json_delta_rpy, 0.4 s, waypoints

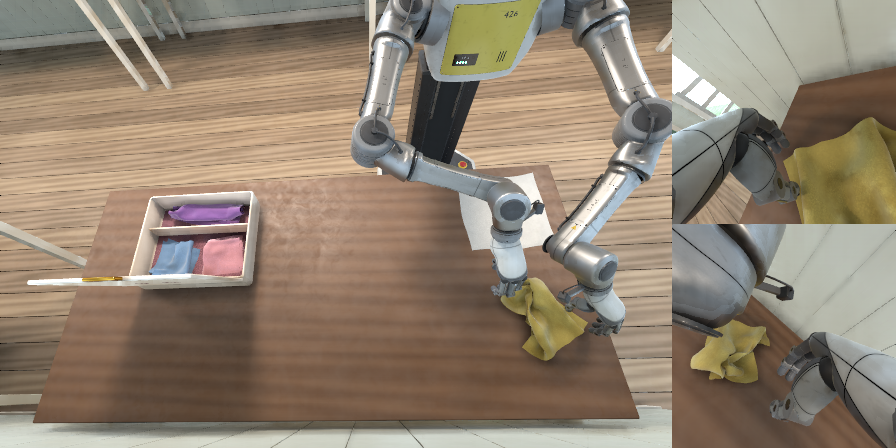R 741 -21 123, 0 0 -100, 99 14 0, 38, tips 14 24 134, 25 78 135, 7 78 135, -11 79 132. L 842 193 42, -1 0 -100, -70 -71 1, 53, tips 13 -17 134, 25 -85 136, 6 -85 135, -11 -86 132. Base. Camera 996 -382 999, -44 -7 -89, 2 100 -9

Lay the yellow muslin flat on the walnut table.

{"right": {"position": {"x": 0.1, "y": -0.2, "z": -0.1}, "grip": 0.36, "thumb": {"thumb_x": 0.1, "thumb_y": -0.1, "thumb_z": 0.0}, "index": {"index_x": 0.0, "index_y": 0.1, "index_z": 0.0}, "middle": {"middle_x": 0.0, "middle_y": 0.4, "middle_z": 0.0}, "ring": {"ring_x": 0.0, "ring_y": -0.1, "ring_z": 0.0}}, "left": {"position": {"x": -0.9, "y": 0.9, "z": -26.9}, "rotation": {"roll": 0.1, "pitch": -0.4, "yaw": 0.5}, "thumb": {"thumb_x": 0.4, "thumb_y": -0.5, "thumb_z": 0.0}, "index": {"index_x": 0.0, "index_y": 0.3, "index_z": 0.0}, "middle": {"middle_x": 0.0, "middle_y": 0.6, "middle_z": 0.0}, "ring": {"ring_x": 0.0, "ring_y": -0.2, "ring_z": 0.0}}}
